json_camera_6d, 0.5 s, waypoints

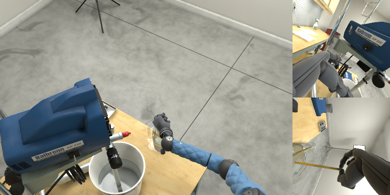R 103 116 1654, 45 -29 85, -78 -59 22, 0, tips 18 41 108, 25 58 110, 6 45 63, -14 43 57. L -173 394 1055, 17 -48 86, 99 7 -16, 96, tips 17 13 122, 29 -106 123, 6 -107 125, -18 -107 121. Camera 1649, -3 -61 -79
{"right": {"position": [0.103, 0.116, 1.654], "rotation": [-0.434, 0.758, 0.486, -0.781, -0.586, 0.216], "gripper": 0.000, "thumb": [0.018, 0.041, 0.108], "index": [0.025, 0.058, 0.110], "middle": [0.006, 0.045, 0.063], "ring": [-0.014, 0.043, 0.057]}, "left": {"position": [-0.173, 0.394, 1.055], "rotation": [-0.011, -0.872, -0.490, 0.985, 0.075, -0.155], "gripper": 0.096, "thumb": [0.017, 0.013, 0.122], "index": [0.029, -0.106, 0.123], "middle": [0.006, -0.107, 0.125], "ring": [-0.018, -0.107, 0.121]}}

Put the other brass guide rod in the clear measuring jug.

{"right": {"position": [0.105, 0.163, 1.712], "rotation": [-0.434, 0.759, 0.486, -0.782, -0.585, 0.215], "gripper": 0.001, "thumb": [0.019, 0.047, 0.104], "index": [0.025, 0.052, 0.106], "middle": [0.006, 0.045, 0.063], "ring": [-0.013, 0.042, 0.057]}, "left": {"position": [-0.173, 0.394, 1.055], "rotation": [-0.011, -0.871, -0.492, 0.985, 0.075, -0.155], "gripper": 0.096, "thumb": [0.017, 0.013, 0.122], "index": [0.029, -0.106, 0.124], "middle": [0.006, -0.107, 0.125], "ring": [-0.018, -0.107, 0.121]}}
